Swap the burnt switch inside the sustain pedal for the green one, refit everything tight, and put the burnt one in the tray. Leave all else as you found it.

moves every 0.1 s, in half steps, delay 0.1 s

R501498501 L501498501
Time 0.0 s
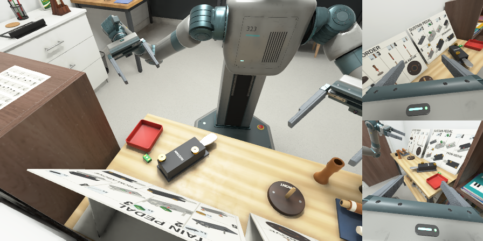C547 R460604412551538423414519452128e457639514 L574589316424539448448511585128e680628355

R501492501 L501494501
R501480501e499482499 L501480501e500484500
R501464501e500464500 L503464503e501466501
R503446503e499450499 L503446503e500448500
R503434503e493440499 L503434503e498438496
R503432503e493440499 L501434501e497438494
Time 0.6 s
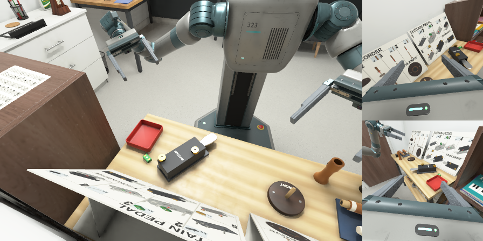C547 R460598412551538423414520452128e456631514 L574583316424539448448511585128e680620355

R501438501e496442499 L501438501e498442496
R501444501e500446500 L501446501e500448500
R501446501e500448500 L503446503e501448501
R501450501e503450500 L503450503e502452504
R501460501e510456501 L501460501e503460508
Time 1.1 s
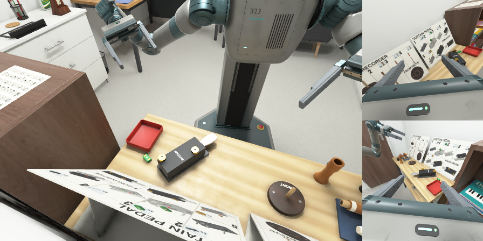C547 R460587412551538423414519452128e456622514 L574572316424539448448511585128e679610354

L501476501
hold
hold
hold
B499501499
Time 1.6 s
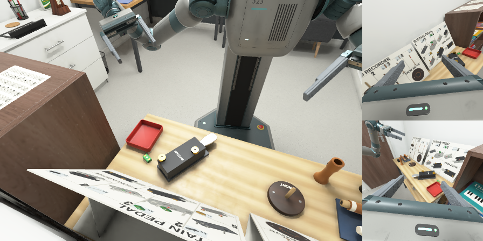C547 R460582412551538423414520452128e457616514 L574567316424539448448511585128e680605355

B491504495
B477510487
B464516480
B455520475
R506496505 B452522473
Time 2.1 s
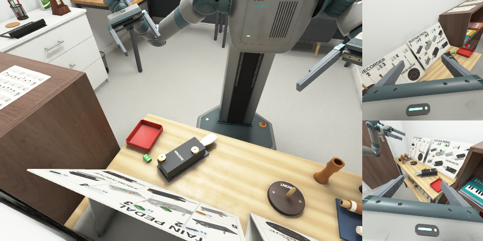C547 R464582428548538421412520456128e464616527 L574567327421539452452511587128e681605360

B456521475
B465516479
B477510486
hold
hold
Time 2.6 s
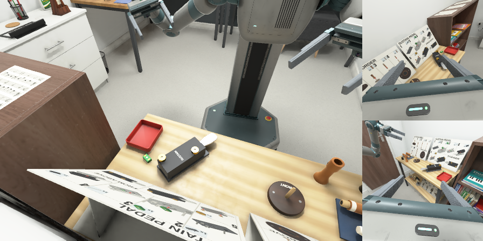C547 R474582456541538417409519463128e483616557 L576566347418539458459511590128e685605372

hold
hold
hold
hold
hold
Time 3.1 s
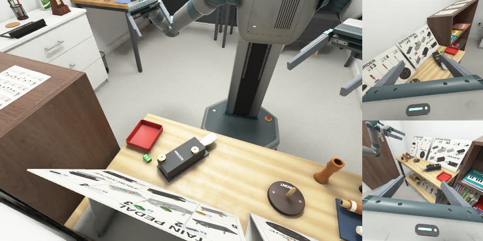C547 R473582455542538418409519463128e483616557 L575567346418539458459511590128e684605371

hold
hold
hold
R501498499500500497500
R501498493
R501500487500498494500
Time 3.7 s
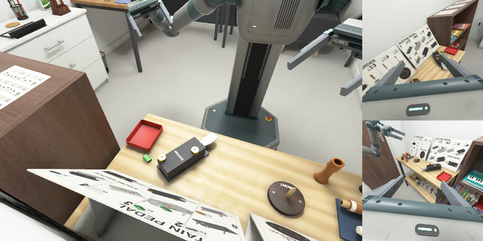C547 R473582454542538418409520463128e482616556 L575567346418539458459511590128e684605372

R501500482500498492500e488508484
R502500477500498489500e485510478
R500502473501498484500e483512474
R500502467502498483500e482510472
R500504462502498480500e479510470
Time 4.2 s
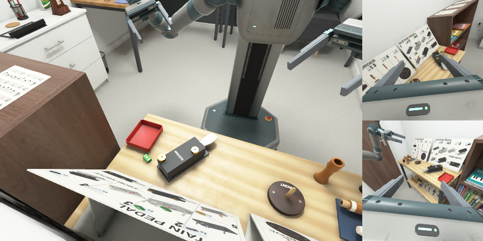C547 R473583449546535418412527462128e479618552 L575567345418539458459511590128e684605372

R501504455502498480500e476510467
R502506450503496479500e473510461
R502506445505496477500e471510457
R505508439506496476500e470508453
R506508435509496473500e468508452
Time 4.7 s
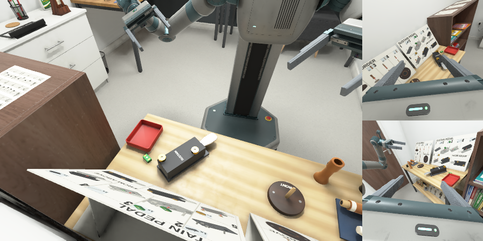C547 R473584439554529421419542460128e474620544 L575567345418539458459511590128e684605372

R509508432510494471500e465506449
R511512429511494470500e465506446
R512512424513494471500e464504442
R514516420516496471500e464500442
R516518417519496471500e462496438
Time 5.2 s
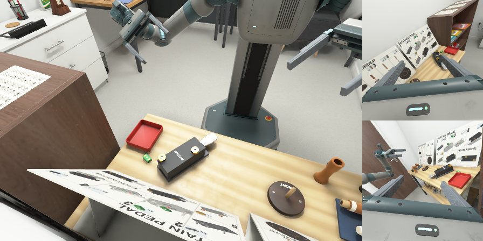C547 R475587424563523426432562461128e466621532 L575567345418539458459511590128e684605371

R519520414522496474500e461494437
R522524414524496474500e460492434
R525526414527496473500e460488434
R526532415530496473500e462486435
R528538417533498476500e465484435
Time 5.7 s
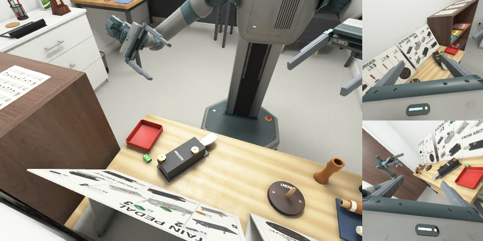C547 R479592407570522432446579470128e460620521 L575567345418539458459511590128e684605371

R532544418536498476500e469486431
R536550419541500476500e473490426
R542554425547500475500e478494420
R548556427551500477500e484498414
R554556433553500478500e491502410
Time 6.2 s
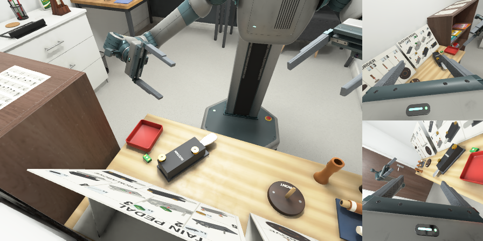C547 R486601390576526441463593494128e454617505 L575567345418539458459511590128e684605371

R560554438554498482500e496506407
R564550442555498485500e500504402
R566544444555498488500e501502398
R569540446556500492500e504498395
R567536448557502498500e504492395
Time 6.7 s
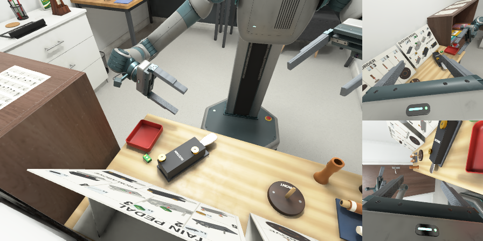C547 R498613376581537455475592531128e453618486 L575567345418539458459511590128e684605371

R564534451555502502500
R562530454555504505500
R558528455554506509500
R553524457551508512500
R548522460550510516500e510460401
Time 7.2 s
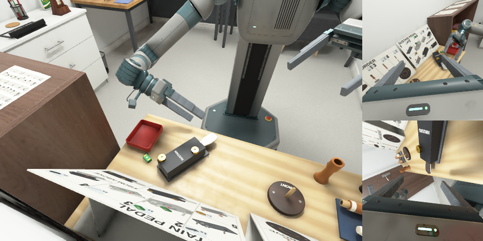C547 R513621365580555474475569568128e455614460 L575567345418539458459511590128e684605371

R540518463549512521500e509454405
R533514465545514525500e509448408
R526512466542516528500e511448412
R517508467538520530500e512444416
R510504468537522531500e512442422
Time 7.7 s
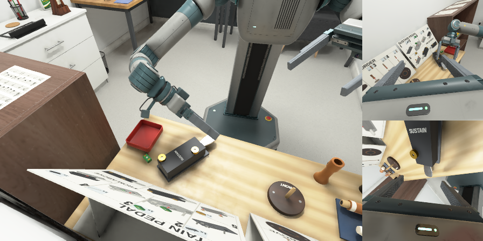C547 R520625357569571488474540588128e457606444 L575567345418539458459511590128e684605371

R503500470532524533500e513438427
R497498473528524534500e514438431
R492494473525526534500e514438437
R486492474523526534500e516440441
R482488475518528533500e515438446
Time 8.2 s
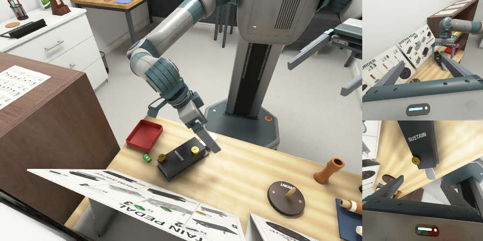C547 R521626351549587497484513598128e460593429 L575567345418539458459511590128e684605371

R478484477516528533500e515440451
R476482478513528533500e515440454
R474480478510526531500e514446461
R472478480508524529500e514448464
R472478483505524527500e513450468
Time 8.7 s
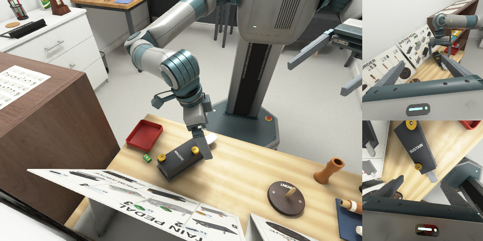C547 R516623345524597500505499600128e463578418 L575567345418539458459511590128e685605371

R475476485505522524500e514452470
R474478487504520522500e513456474
R477478490502518521500e513462477
R480480490501516517500e511470483
R483482492501514514500e509478487
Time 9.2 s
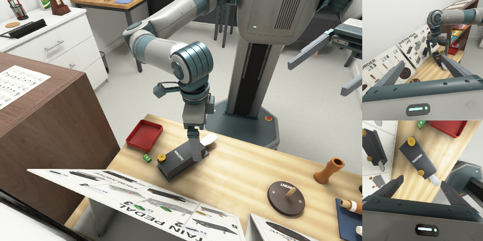C547 R510619342507600501520498598128e465569414 L575567345418539458459511590128e684605371

R486486495500512511500e508480488
R490488496499508510500
R494490497
R497494500
R499496501499502501500
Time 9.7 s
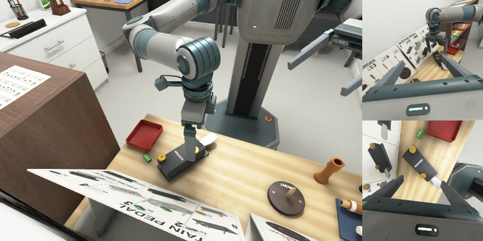C547 R508616340500600500527500596128e466566412 L575567345418539458459511590128e684605371

hold
hold
R501498501500500500500
hold
R500502503500500500460
R500514503500504500460
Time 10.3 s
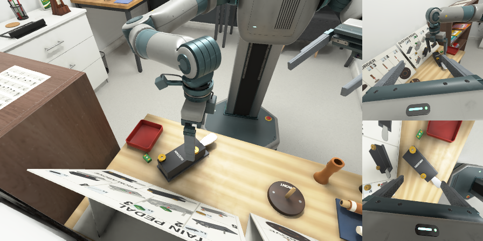C547 R508616340500600500528500596125e466566412 L575567345418539458459511590128e684605371

R499530504500510500460
R499552504500518500460
R499564507500520500460
R499562507501516499460
R499550504500512500500
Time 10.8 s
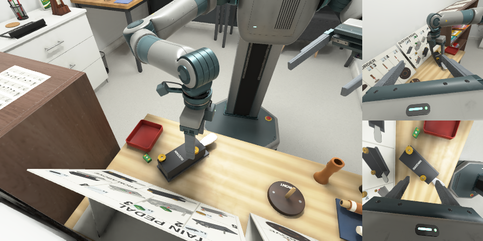C547 R507625341500600500536500593088e466572414 L575567345418539458459511590128e684605371

R500536503500506500469
R501524501
R501514501
hold
hold
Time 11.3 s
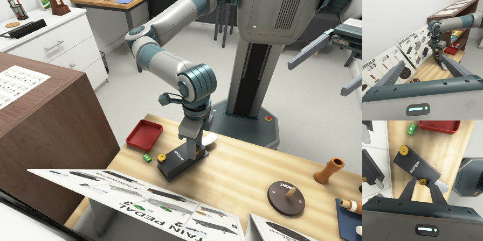C547 R507632341500600500540499592045e466575414 L575567345418539458459511590128e684605371

R500498503500500500460
R500496503500500500460
R500496503500500500490
R500496503500500500490
R500496503500500500490
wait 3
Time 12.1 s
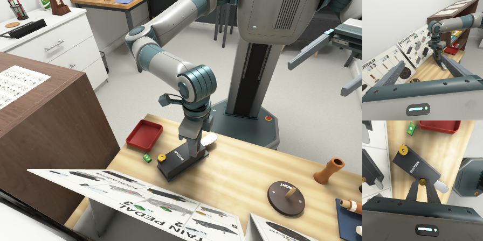C547 R507632341500600500540499592024e466575414 L575567345418539458459511590128e684605371

hold
R501496501500456500500
R501496501500410500500
R500496503500378500500
R500496503500366500500
R500496503500364500500
R500496503500362500500
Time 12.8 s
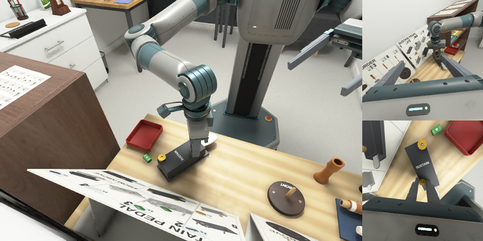C547 R507632341500600501482499598024e465573414 L575567345418539458459511590128e684605371

R500496503500362500500
R500496503500362500500
R500496503500364500500
R500496503500364500500
R500496503500362500500
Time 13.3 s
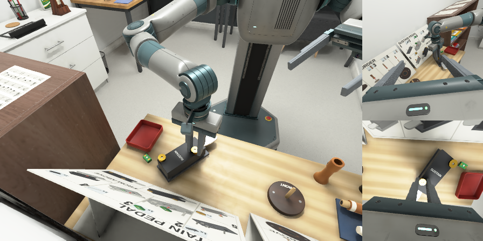C547 R507632341499600500407499537024e465570414 L575567345418539458459511590128e684605371

R500496503500362500500
R500496503501362499500
R500496503501362499500
R500496503500362500500
R500496503500362500500
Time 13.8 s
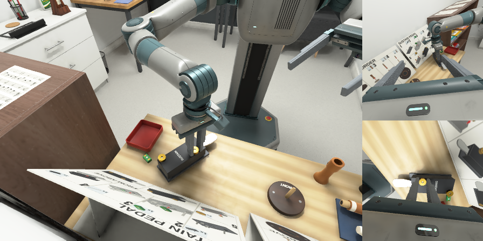C547 R507632341499600500425499433024e464567414 L575567345418539458459511590128e684605371

R500496503501364499500
R500496503501362499500
R500496503500362500500
R500496503500362500500
R500496503500362500500
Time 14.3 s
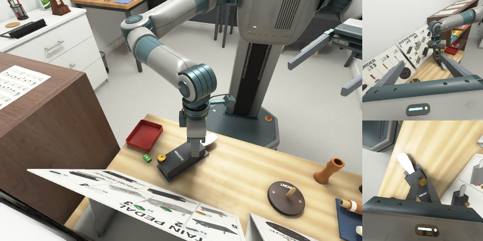C547 R507632341500600499516499401024e463566415 L575567345418539458459511590128e684605371

R500496503500364500500
R500496503500364500500
R500496503500362500500
R501496501500362500500
R501496501500370500500
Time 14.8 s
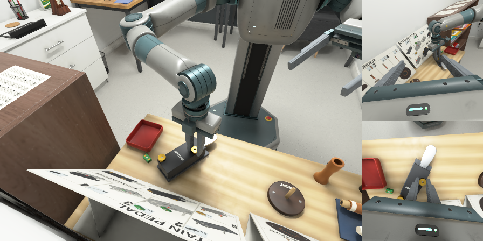C547 R507632341501600500588499452024e463564414 L575567345418539458459511590128e684605371

R501496501500406500500
hold
hold
hold
hold
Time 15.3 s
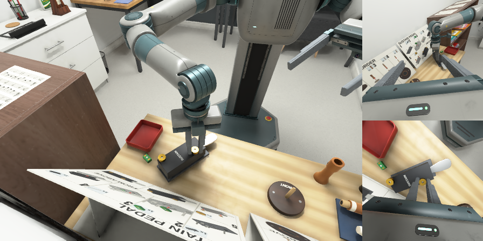C547 R507632341501600500599499511024e464564414 L575567345418539458459511590128e684605371

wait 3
R500494503
hold
hold
R502494504500500500510
hold
hold
R501498501
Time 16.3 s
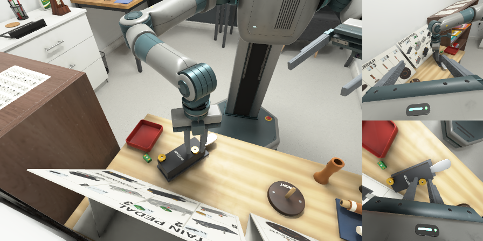C547 R507631341501600500599499511034e463563414 L575567345418539458459511590128e684605371

R500500500500520500500
R501498501500564500500
R500498503500606500500e503500497
R500498503500630500500
R500498503500638500500
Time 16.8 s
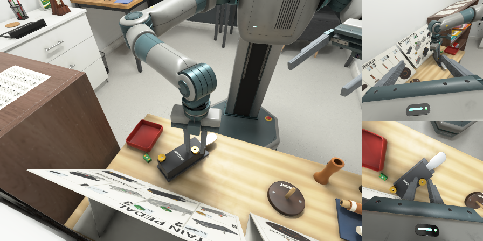C547 R507632341501600500593499463034e463563414 L575567345418539458459511590128e685605371

R501498501500640500500
R501498501500642500500
R501498501500642500500
R501498501500642500500
R500498503500642500500
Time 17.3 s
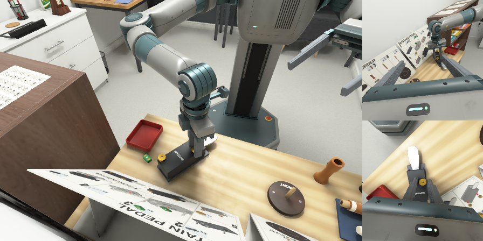C547 R507632341500600500515500401034e464565414 L575567345418539458459511590128e685605372

R500498503500642500500
R500498503500642500500
R500498500500642500500
R500498500501642501500
R500498500501642501500
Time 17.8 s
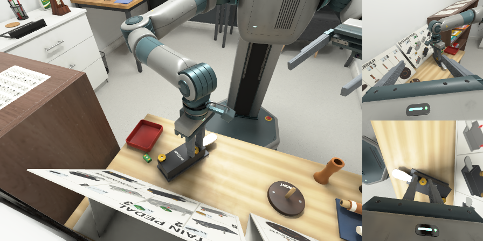C547 R507632341500600500423500437034e464567414 L575567345418539458459511590128e685605372

R500496503500642500500
R500498503499642501500
R500498503499642501500
R500498503500644500500
R500498503500642500500
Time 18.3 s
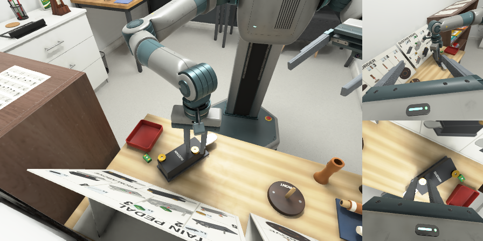C547 R507632341500600500406500535034e465570414 L575567345418539458459511590128e685605372

R501498501500642500500e506510497
R501498501501642501500
R501498501501642501500
R500498503500642500500
R500498503500632500500
